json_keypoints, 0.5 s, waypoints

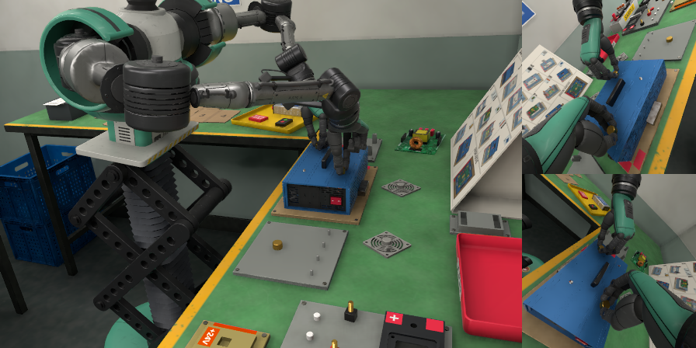R 495 -30 91, 0 -1 -100, -3 100 -1, 9, tips 15 34 124, 25 57 125, 6 58 125, -9 41 58, -21 40 53. L 413 111 88, 0 1 -100, -84 54 1, 8, tips 15 -35 123, 24 -59 125, 5 -58 125, -10 -41 58, -21 -40 53. Base. Camera 670 -931 492, -34 85 -41, 94 34 -8
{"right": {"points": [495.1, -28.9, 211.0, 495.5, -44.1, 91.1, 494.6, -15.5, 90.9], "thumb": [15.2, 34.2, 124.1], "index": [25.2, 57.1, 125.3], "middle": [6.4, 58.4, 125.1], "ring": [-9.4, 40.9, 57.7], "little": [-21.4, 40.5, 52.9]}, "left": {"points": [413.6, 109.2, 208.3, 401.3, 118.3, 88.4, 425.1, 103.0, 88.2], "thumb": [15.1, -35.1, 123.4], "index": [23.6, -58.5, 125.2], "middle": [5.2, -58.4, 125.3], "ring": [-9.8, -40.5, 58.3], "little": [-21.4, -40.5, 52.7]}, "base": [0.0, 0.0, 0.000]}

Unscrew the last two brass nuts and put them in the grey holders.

{"right": {"points": [493.7, -27.7, 211.7, 503.5, -32.7, 91.8, 485.5, -23.9, 91.6], "thumb": [17.8, 58.0, 114.6], "index": [21.4, 44.4, 120.3], "middle": [5.4, 47.7, 120.0], "ring": [-10.1, 43.5, 55.3], "little": [-21.3, 41.1, 51.4]}, "left": {"points": [414.0, 108.5, 207.9, 405.4, 104.8, 87.9, 422.9, 114.5, 88.0], "thumb": [17.9, -56.4, 114.4], "index": [21.2, -45.8, 120.1], "middle": [5.3, -46.1, 119.3], "ring": [-10.1, -42.1, 55.8], "little": [-21.2, -41.2, 51.8]}, "base": [-0.1, -0.1, 0.000]}
